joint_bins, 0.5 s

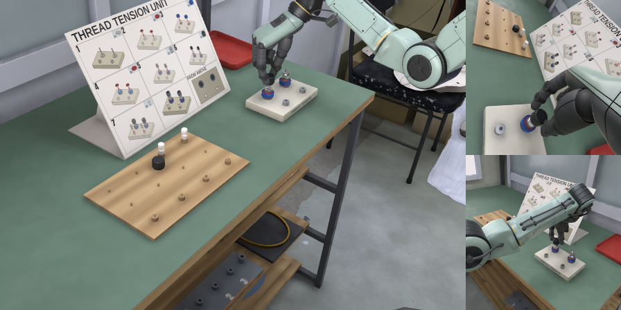R joints 12 26 83 34 -92 -61, 672 2 93, 0 0 -100, 57 82 0, 3, tips 2 41 149, 38 72 150, 8 54 84, -13 51 75. Torso joints 761. Camera 4 1029 721, 48 -64 -59, -77 -63 6

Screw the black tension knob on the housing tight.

128 128 128 128 128 128 0 135 130 128 123 126 127 128 128 128 128 128 128 128
